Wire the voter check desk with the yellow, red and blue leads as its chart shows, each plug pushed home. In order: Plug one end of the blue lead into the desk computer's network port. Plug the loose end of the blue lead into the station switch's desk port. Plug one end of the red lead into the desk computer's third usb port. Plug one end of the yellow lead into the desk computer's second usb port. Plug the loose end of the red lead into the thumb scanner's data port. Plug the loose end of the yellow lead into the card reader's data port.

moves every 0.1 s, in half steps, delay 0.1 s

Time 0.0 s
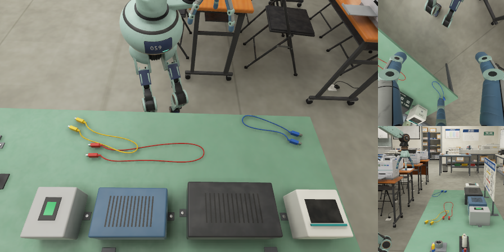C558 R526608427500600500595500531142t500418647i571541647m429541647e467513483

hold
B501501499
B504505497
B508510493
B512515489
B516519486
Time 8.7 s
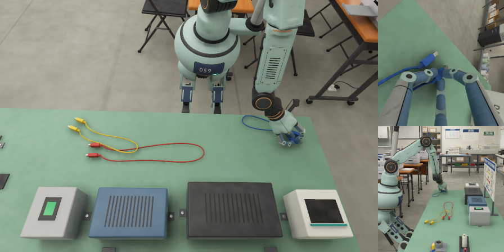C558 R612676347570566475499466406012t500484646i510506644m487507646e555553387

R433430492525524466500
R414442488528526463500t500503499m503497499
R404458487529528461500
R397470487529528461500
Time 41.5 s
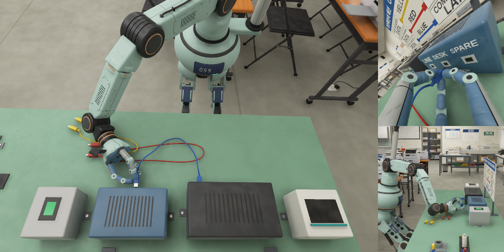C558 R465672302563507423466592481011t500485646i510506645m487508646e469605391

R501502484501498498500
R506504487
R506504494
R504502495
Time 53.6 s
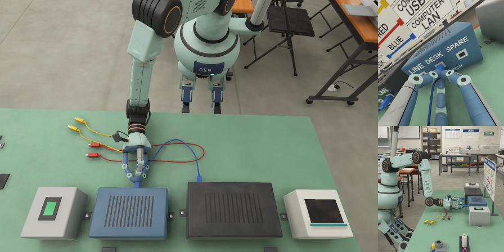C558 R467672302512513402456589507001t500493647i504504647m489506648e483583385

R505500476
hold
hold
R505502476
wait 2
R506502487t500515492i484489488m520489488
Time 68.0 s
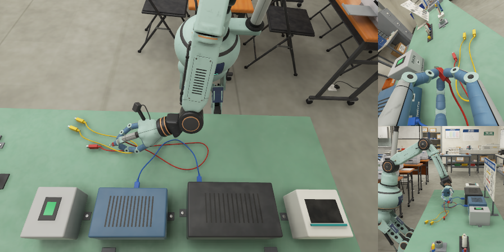C558 R456658327410540483526581553012t500487645i513506645m488506645e521558381

R602494508529472528500
R605496507529470530500
R601496506529472528500
R603498505529470528500
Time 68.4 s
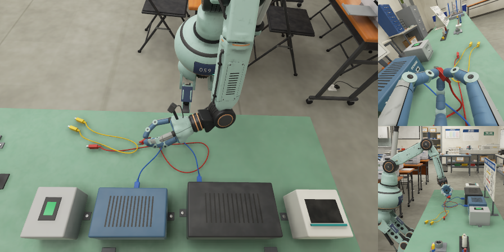C558 R478656328408525470496569572012t500487645i513506645m488506645e534559380

R603502505529470530500
R604504503529470530500
R601506500529470528500
R601510498529470528500
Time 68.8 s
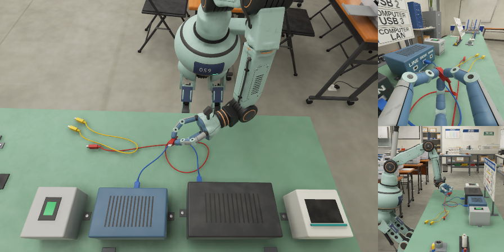C558 R502655329413514453465548580012t500487645i513506645m488506645e548563379

R599516493530470530500
R598522486532466533500
R588534473532466531500
R572542462531468528500
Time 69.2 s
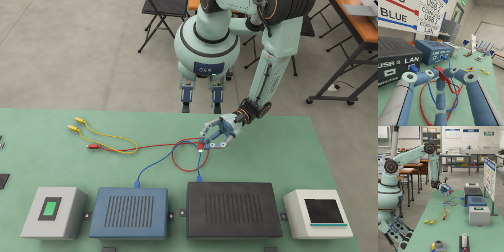C558 R524659327424508436438518576012t500487645i513506645m488506645e561569380

R546544458525476522500
R521538465514484515500
R505524478506490506500
R500508492
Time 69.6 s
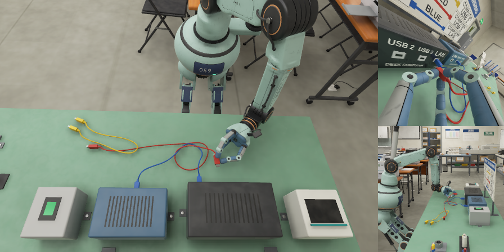C558 R536667319435507425424493565012t500487645i513506645m488506645e565577378

hold
hold
hold
hold
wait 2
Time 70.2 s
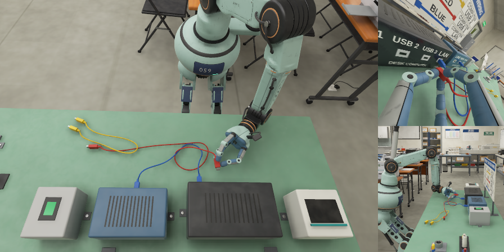C558 R536668318436508423423492563012t500487645i513506645m488506645e565578378

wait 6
R500508479500506500500
R500516458500510500500
R502518459500510500500
R502512467500510500500
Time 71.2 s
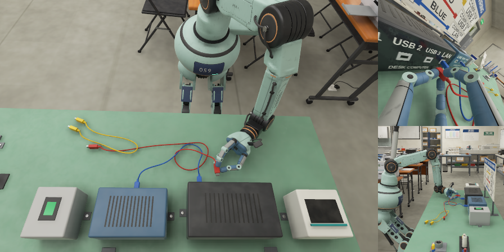C558 R536671312432508427426492567012t500487645i513506645m488506645e565581377

R500506479500506500500
R499504489
R501502496
hold
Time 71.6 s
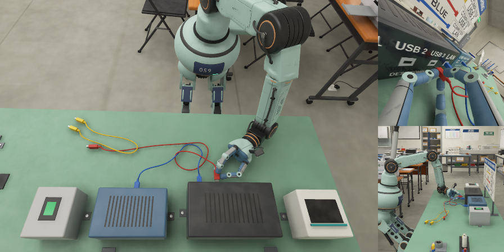C558 R536672309429508429429492570012t500487645i513506645m488506645e565585376

R500500500
hold
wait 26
R504498493498500499500
R506496487
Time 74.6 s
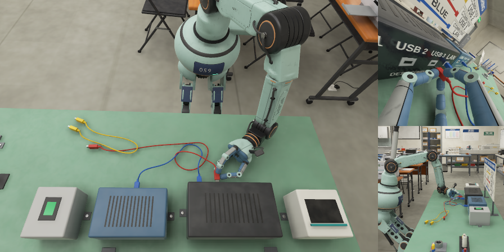C558 R536672308430508429429492570012t500487645i513506645m488506645e565585376

R500498487
R495504490
R494504492
R496502493498496499500
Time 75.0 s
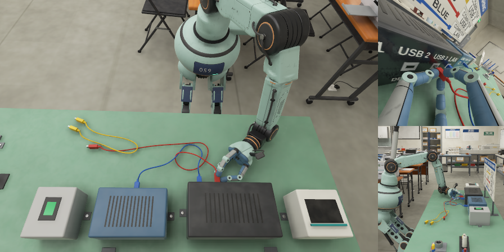C558 R536672306430507429429493570012t500487645i513506645m488506645e564586375

R499500496499486498500
R498498499501474498500
R498496501501454496500
R495498503500442494500
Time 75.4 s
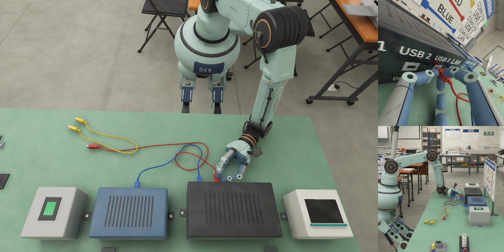C558 R536672305437507423422494562012t500487645i513507645m488506645e562584375

R497500503500450494500
R499500502499466496500
R500500500501484498500
R500502500500494500500
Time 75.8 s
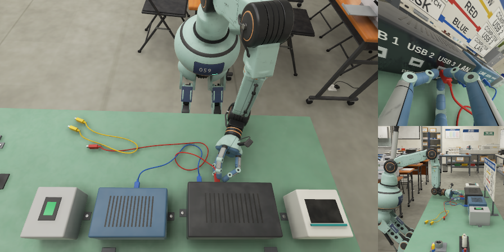C558 R536672305469509405405497531012t500487645i513507645m488507645e551580373

hold
R498500499
hold
hold
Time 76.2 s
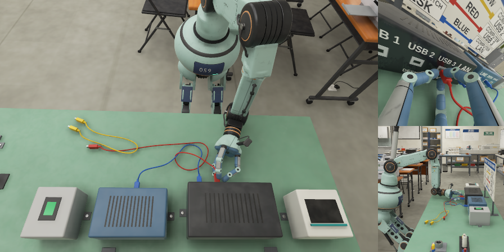C558 R536672305470509405405497530012t500487645i513507645m488507645e550580373

hold
hold
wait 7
R500502500504500499500t500502499i495498498m505497498
R501504498508500500500t500510495i485492492m515492491
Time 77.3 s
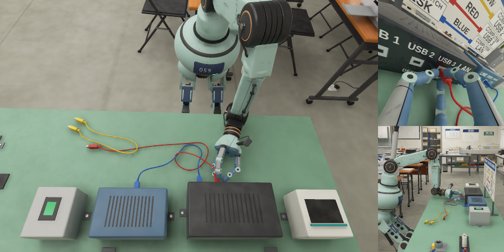C558 R536672305470510405405497530012t500487645i513507645m488506645e550580373

R501504496t500518490i475487483m525486482
R499500491t500518489i472486479m528486478
R499500483
R499502477t500511492
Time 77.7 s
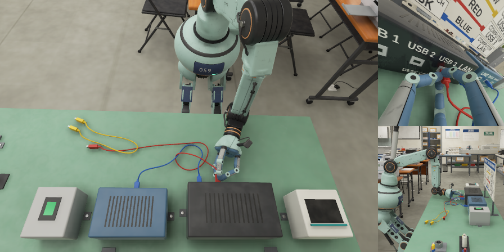C558 R536672304470512405405496530001t500496640i511503644m489502644e549578373

R498502479t500511493
R498502480t500510494i472489479m527490480
hold
hold
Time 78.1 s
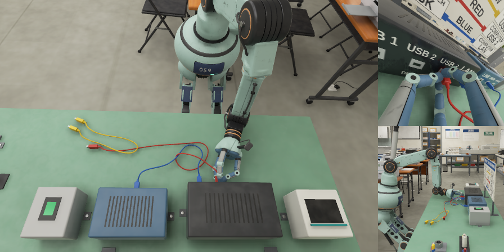C558 R536672302470512406405495530001t500497640i511502643m489501643e549579373

hold
R499500491t500504498i478493486m522494486
R497500495t500501500i486496493m514496493
R497500497i495498498m505499498
Rt500499500i501500500m499500500
Rt500498500i503502500m498501500
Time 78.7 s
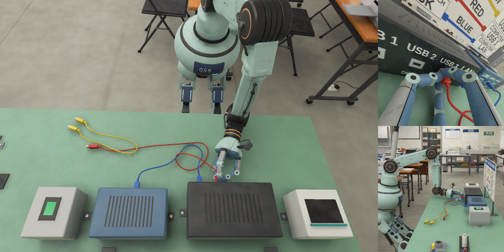C558 R536672302470513405405496530002t500496640i511502644m488502644e549579373

Rt500497500
hold
R500500500
hold
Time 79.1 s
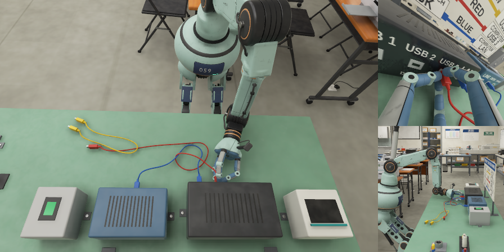C558 R536672302470513405405496530008t500493640i514504644m486502644e549579373

R501500502t500494501i503502500m497504500
R503496509t500489504i504505502m495506501
R508490521t500487505i506506502m494508502
R514482538t500484504i510508502m490509502
R515478546t500487502i508507501
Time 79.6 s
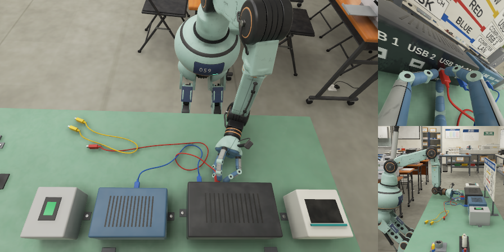C558 R537671304470513405405496530021t500483644i518508645m482508645e550577374

R509482532i506505501m494505501
R504490514t500496501
hold
R500500500
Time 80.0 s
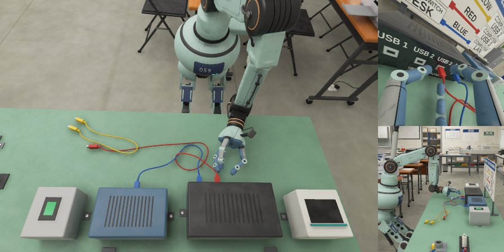C558 R539668311470513405405496530043t500471646i526515646m474515647e552573376

hold
hold
R497474518502506494500
R486450538504514489500
R456442549503528482500
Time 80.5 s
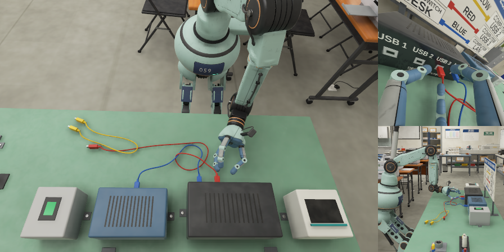C558 R538666313469514406405497531045t500470647i526515646m473515647e553570377

R423448554503540478500
R401460551501548475500
R394476545497552476500t500494500i505503500m495503500
R387484541492554477500t500487500i511507500m489506500
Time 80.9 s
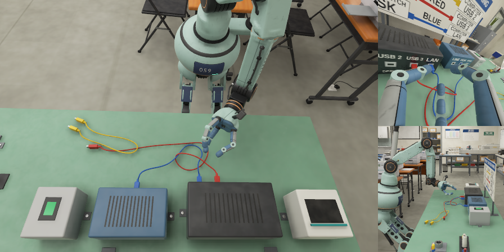C558 R523655324448522417417511555045t500470647i526515646m473515647e549555384

R384490536491556476500i510506500
R381494534487558475500
R383498533482558478500
R382500531477560478500
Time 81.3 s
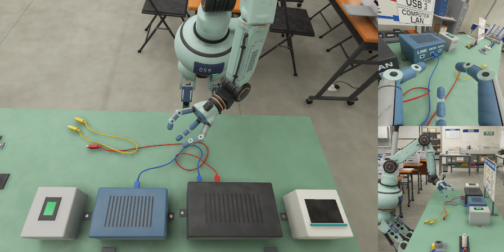C558 R497653333424529442449528581068t500457647i536521647m464521647e540549387

R377502531475560478500
R378502529471560479500
R380504528467560479500
R378508529464562481500
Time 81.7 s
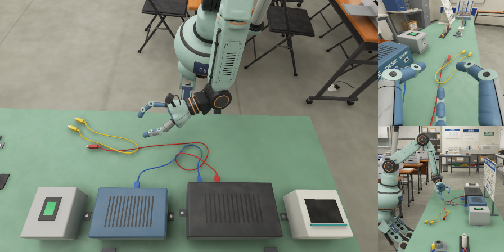C558 R471653340410535473493549587070t500457647i537521647m463521647e529549386

R379508528462560482500
R379510528457558483500
R378512529454558486500
R380514528454558488500
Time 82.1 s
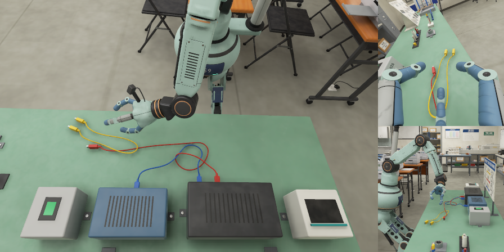C558 R447655346410543499532567567070t500457647i537521647m463521647e514552387

R382520529452558487500
R389528527449554489500
R399534523450552491500
R428538518459542491500
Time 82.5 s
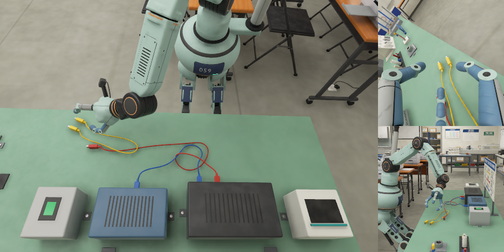C558 R419660353421558520561579512070t500457647i537521647m463521647e498558388

R457540510469528493500
R482526505483514495500
R496510501
R500504500498502499500
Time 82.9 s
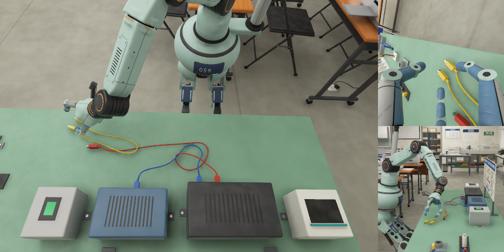C558 R408668355430568523564574479070t500457647i537521647m463521647e489564389

hold
hold
hold
hold
R481508488t500512500i490494500m511494500
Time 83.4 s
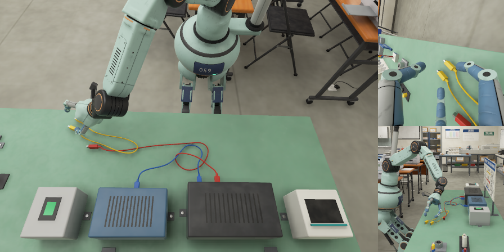C558 R408668355431568524564573477070t500457647i537521647m463521647e489564389

R464518474500502500500
R468524475502504501500t500512500i490494500m511494500
R481526481t500512500i490494500m511494500
R492524493500500500500t500504500i498499500m502499500
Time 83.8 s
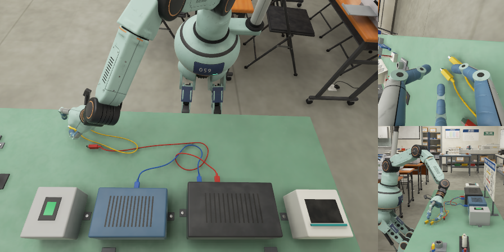C558 R402672351431568526564574477045t500470647i527515647m474515647e486572387

R496526499t500504499i495497498m506497498
R498524501t500505500i496497500m505497500
R498520499t500505500i491495500m504497500
R500510500t500504501m503498501
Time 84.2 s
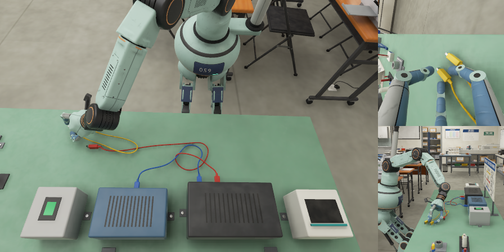C558 R401678351431568525564573477030t500477646i521512646m480512647e484577386

Rt500505500i496498500m505497500
Rt500501500m502499500
Rt500504498i495498498m506497497
Rt500501500i500501500m501500500
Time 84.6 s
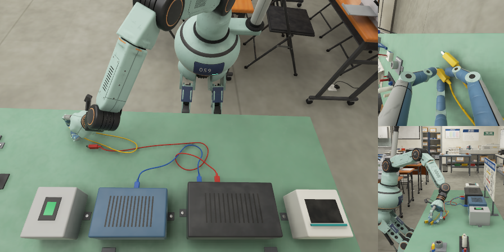C558 R401678351431568525564573477021t500481647i516509646m484509647e484578386

R500502500t500504499i496498498m505498498
Rt500503501i498499501m502499501
R500502500t500504501m503498501
Rt500504501i502502501m498501501
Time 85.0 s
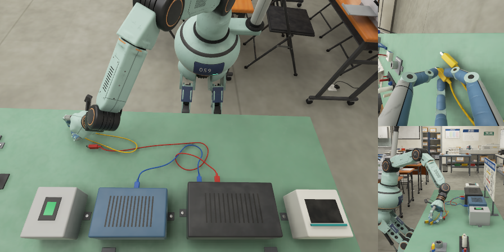C558 R401679351431568525564573477014t500485646i513507646m487508646e484578385

Rt500505500
Rt500506500i502502500
Rt500506500
Rt500501499i499500500m501499499
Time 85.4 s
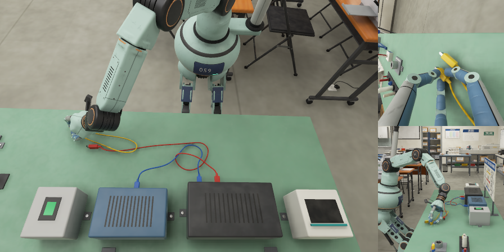C558 R401679351431568525564573477013t500491647i515508646m485508647e484578385

Rt500504497i495497498m506496497
Rt500504497i494497498m507496498
hold
R500502500m504498499
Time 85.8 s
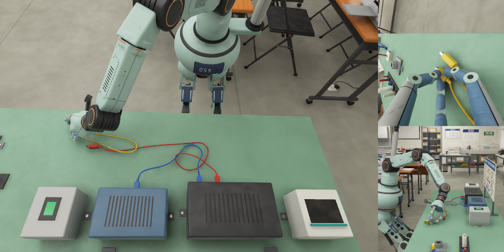C558 R401679351431568525564573477008t500493646i513507646m488506646e484578385

hold
hold
R498504499
hold
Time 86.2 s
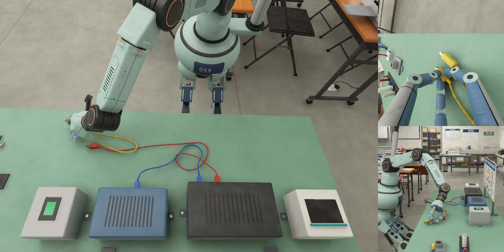C558 R401679351431568525564573477007t500493646i513507646m488506646e484578385

hold
hold
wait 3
R508478500507494504500
R521452498514486509500
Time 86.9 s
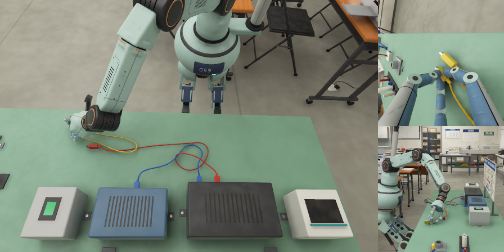C558 R401678351431567525564574477007t500493646i513507646m488506646e484578385

R548436494522476515500
R576438492530470520500
R593450489533468521500
R602464487533468521500
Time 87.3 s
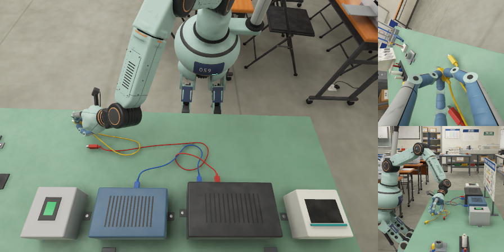C558 R413665349419554522556583503006t500494645i513507646m488506646e493568385

R604474488531470520500
R606480489530472520500
R609486487530472520500
R606490489528472517500
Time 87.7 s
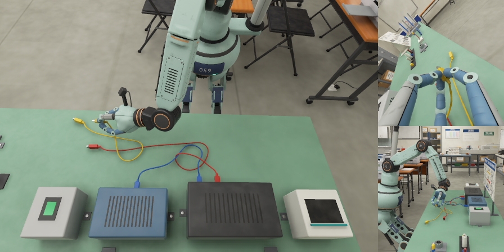C558 R436659347408537512538586534006t500494645i513507646m488506646e508562382

R604492488528474517500
R604492488528474519500
R609494487528474519500
R609496487526474516500
